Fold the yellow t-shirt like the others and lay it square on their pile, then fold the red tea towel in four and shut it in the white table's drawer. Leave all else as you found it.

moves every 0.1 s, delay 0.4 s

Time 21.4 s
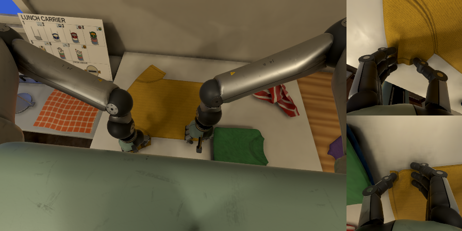C565 R527663303501600500400501510029t500475645i523521647m500522646r477523647e589553316 L462663293500600500590500543035t500528645i523476646m500476646r477478646e402560322 E506564

R497501499t500505500i500495500m500495500r500495500 L498502498t500496500i500503500m500504500r500504500
R497502499t500505500i500495500m500495500r500495500 L497502498t500496500i500503500r500504500
R497502499t500505500i500495500m500495500r500495500 Lt500496500i500503500m500503500r500504500
R498502499t500504500i500495500m500495500r500495500 L498503498t500496501i500503501m500503501r500504501
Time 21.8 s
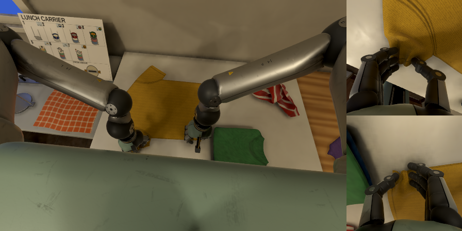C565 R526663303500600500400500510018t500480645i523515647m500517647r477518646e588553316 L462663293500600500590500543027t500524645i523480646m500480646r477482646e402560322 E506564

R499502499t500504500i500495500m500495500r500495500 L498502497t500496500i500503501m500503501r500504500
Rt500504500i500495500m500495500r500495500 Lt500501500i500504500m500504500r500505500
Rt500504500i500495500m500495500r500495500 Li500505500m500505500r500506500
R501502499t500504500i500495500m500494500r500495500 Lm500505500r500505500
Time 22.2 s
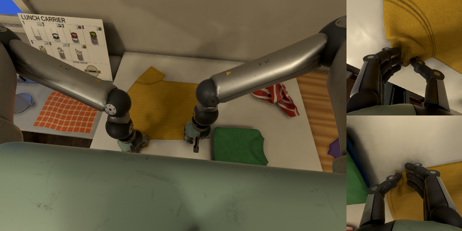C565 R524663303500600500400500510008t500486645i523510647m500511647r477512646e586553316 L461663293500600500590500543020t500521645i523483646m500483646r477487646e401560321 E506564

Rt500499500i500495500m500494500r500495500 Li500504500m500504500r500506499
Rm500499499r500494500 Li500504500m500505500r500506499
Rt500501500i500499500m500497499r500496500 Li500504500m500504500r500505500
R502502499t500512495i500495497m500492497r500495497 Li500504500m500504500
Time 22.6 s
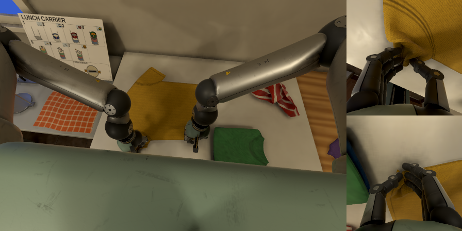C565 R524663303500600500400500510002t500488645i523504647m500508647r477508647e586553317 L461663293500600500590500543015t500521645i523488646m500488646r477492647e401560321 E506564

Rt500522489i500490494m500487494r500490494 Li500504500m500504500
Rt500528484i500487492m500482491r500487492 Li500504500m500504500
Ri500491495 L500502499i500504500m500504500
Rr500492496 Li500504501m500504500
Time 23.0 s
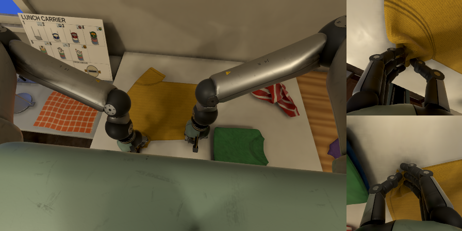C565 R524663303500600500400500510001t500487645i523500647m500506647r477504647e586553317 L461663293500600500590500543010t500521644i523493646m500493646r477499647e401560321 E506564

Rt500517489 Li500499500m500499500
Rt500514491 Lt500489497i500504498m500505498r500506497
Lt500479491i500508495m500510495r500512494
Rt500513492 Lt500474488i500512494m500513493r500514493
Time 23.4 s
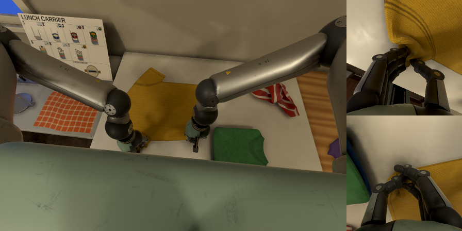C565 R524663303500600500400500510000t500500640i523488640m500507647r477494641e586553317 L461663293500600500590500543006t500521644i523497646m500497646r477500647e401560321 E506564

Rt500513492m500479491 Lt500476488m500514493r500509495
hold
Rt500514492r500499500
L500502498500500500500m500517493
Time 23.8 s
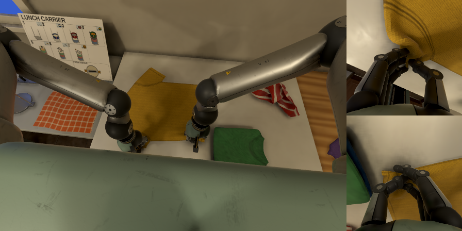C565 R524663303500600500400500510000t500501639i523487639m500509648r477491640e586553316 L461663293500600500590500543001t500516643i523503643m500498646r477507643e401560321 E506564

Rm500478490
Rt500514491m500477490r500498499
L499502498
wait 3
Rt500515491m500476490
hold
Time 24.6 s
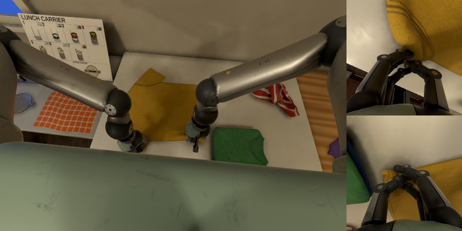C565 R524663303500600500400500510000t500502640i523487639m500510648r477490640e586553316 L461663293500600500590500543000t500513642i523509640m500496647r477514639e401560321 E506564

Rr500498500
hold
Rt500516490m500475489
Rr500498499
hold
Rt500517489r500498499
hold
Rt500518488r500499500
hold
